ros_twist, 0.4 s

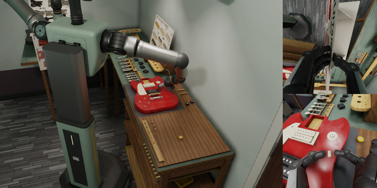R 506 -391 62, 41 64 -65, 84 -54 0, 20, tips 0 -20 129, 23 103 129, 0 18 130, -23 102 129. L 434 413 401, 5 5 -100, 72 69 8, 0, tips 0 9 144, 23 -6 146, 0 -6 146, -23 -6 145. Base. Camera -1059 -747 1122, 77 26 -59, 33 -94 2

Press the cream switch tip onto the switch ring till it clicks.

right_twist: {linear: {x: 0.003, y: -0.001, z: 0.000}, angular: {x: 0.00, y: 0.00, z: 0.00}}
right_gripper: {position: 0.020}
right_thumb: {thumb_x: 0.000, thumb_y: 0.000, thumb_z: 0.000}
right_index: {index_x: 0.000, index_y: 0.000, index_z: 0.000}
right_middle: {middle_x: 0.000, middle_y: 0.000, middle_z: 0.000}
right_ring: {ring_x: 0.000, ring_y: 0.000, ring_z: 0.000}
left_twist: {linear: {x: 0.000, y: 0.000, z: 0.000}, angular: {x: 0.00, y: 0.00, z: 0.00}}
left_gripper: {position: 0.000}
left_thumb: {thumb_x: 0.000, thumb_y: 0.000, thumb_z: 0.000}
left_index: {index_x: 0.000, index_y: 0.000, index_z: 0.000}
left_middle: {middle_x: 0.000, middle_y: 0.000, middle_z: 0.000}
left_ring: {ring_x: 0.000, ring_y: 0.000, ring_z: 0.000}
cmd_vel: {linear: {x: 0.000, y: 0.000}, angular: {z: 0.000}}
